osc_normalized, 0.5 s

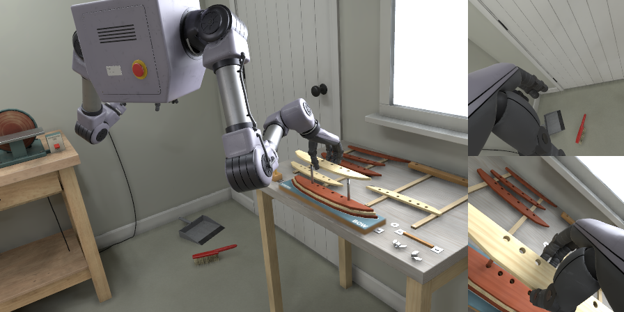R 317 -370 145, 0 0 -100, 88 -48 0, 38, tips 14 20 124, 23 73 125, 5 73 125, -13 72 122, -32 68 110. L 459 354 294, 1 0 -100, -100 1 -1, 96, tips 15 12 123, 26 -105 124, 5 -106 125, -16 -106 122, -39 -100 104. Base. Camera -822 -740 661, 79 49 -36, 48 -87 -13

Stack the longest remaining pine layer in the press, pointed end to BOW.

[0.002, 0.009, -0.083, 0.019, 0.045, 0.028, 0.51, 0.003, 0.007, -0.001, 0.000, 0.000, 0.000, 0.000, 0.000, 0.000, 0.000, 0.000, 0.000, 0.000, 0.000, 0.000, 0.000, 0.000, 0.000, 0.000, 0.000, 0.000, -1.00, 0.000, 0.000, 0.000, 0.000, 0.000, 0.000, 0.000, 0.000, 0.000, 0.000, 0.000, 0.000, 0.000, 0.000, 0.000, 0.000, 0.000, 0.000]
